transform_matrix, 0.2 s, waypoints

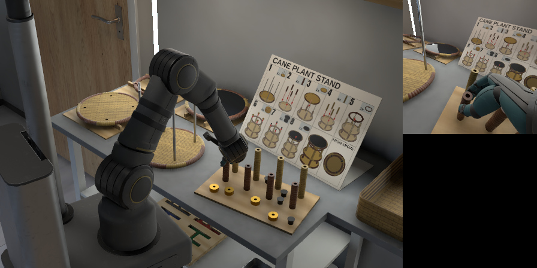R 469 162 79, -11 49 -86, 97 23 0, 19, tips 13 24 105, 18 54 106, 3 56 105. Base. Camera -338 -874 1005, 48 70 -53, 83 -56 1
matrix: -0.197 0.974 -0.111 0.469 0.841 0.226 0.492 0.162 0.504 0.003 -0.864 0.079; gripper: 0.019; thumb: 0.013 0.024 0.105; index: 0.018 0.054 0.106; middle: 0.003 0.056 0.105
base: 0.000 0.000 0.000

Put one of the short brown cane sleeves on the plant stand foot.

gripper: 0.011; thumb: 0.013 0.027 0.105; index: 0.018 0.050 0.106; middle: 0.003 0.051 0.105
